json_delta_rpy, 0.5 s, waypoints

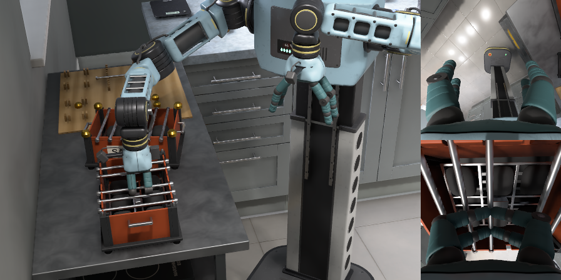R 583 -225 84, 0 -1 -100, -78 -63 0, 0, tips 19 -7 107, 19 7 107, -19 7 107, -19 -7 107. L 397 109 296, 0 0 -100, 0 -100 0, 112, tips 19 66 131, 19 -66 131, -19 -66 131, -19 66 131. Base. Camera 1554 549 960, -74 -44 -51, -49 87 -4

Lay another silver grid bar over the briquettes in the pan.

{"right": {"position": {"x": 0.0, "y": 0.0, "z": 0.1}, "grip": 0.07, "thumb": {"thumb_x": 0.0, "thumb_y": -5.0, "thumb_z": 0.4}, "index": {"index_x": 0.0, "index_y": 4.6, "index_z": 0.2}, "middle": {"middle_x": 0.0, "middle_y": 4.4, "middle_z": 0.5}, "ring": {"ring_x": 0.0, "ring_y": -4.7, "ring_z": 0.2}}, "left": {"position": {"x": -0.1, "y": -0.1, "z": 0.1}}, "base": {"forward": -0.1, "left": -0.1, "turn_left": 0.0}}
